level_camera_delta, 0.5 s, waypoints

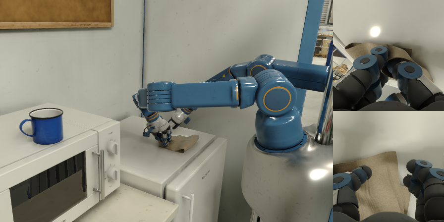R 44 513 1348, -54 80 26, 39 -4 92, 52, tips 0 -38 116, 15 37 118, -15 36 117. L 18 536 1235, 46 88 11, -76 33 56, 0, tips 0 5 117, 18 -6 119, -17 -8 119. Camera 1426, 1 31 95, 100 -5 0

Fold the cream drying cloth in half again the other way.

R490534495508497499501t500500500i500500500m500500500 L501500503t500485489i497510494m502511494
